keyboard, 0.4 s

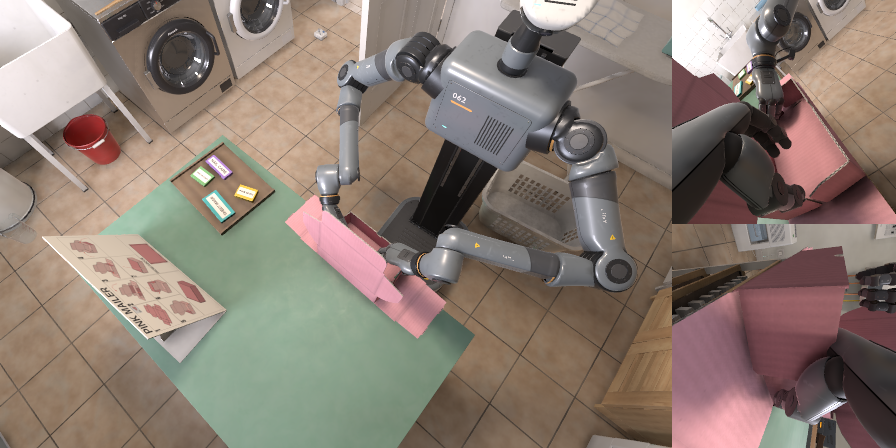R -39 1102 447, -48 69 -54, 74 -1 -67, 0, tips 14 38 122, 24 51 125, 6 53 124, -13 53 121. L 166 995 338, -5 100 -4, 76 1 -65, 46, tips 17 -15 123, 26 -78 125, 6 -78 124, -15 -78 121. Base. Camera 1124, -1 91 42, 100 1 0

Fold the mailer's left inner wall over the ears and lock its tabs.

L> a35 r38 s3 k9 q7 j10
